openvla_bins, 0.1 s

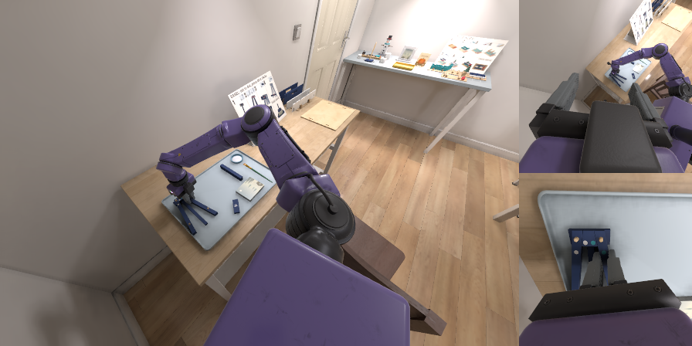R -300 109 741, -1 66 75, 48 -65 58, 14. L -323 -139 -63, -7 -13 99, 97 24 10, 94. Base. Head -60 48. Camera 651, 0 -67 -75

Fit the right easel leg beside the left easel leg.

128 127 126 128 128 128 0 128 128 128 128 128 128 255 128 128 128 128 128
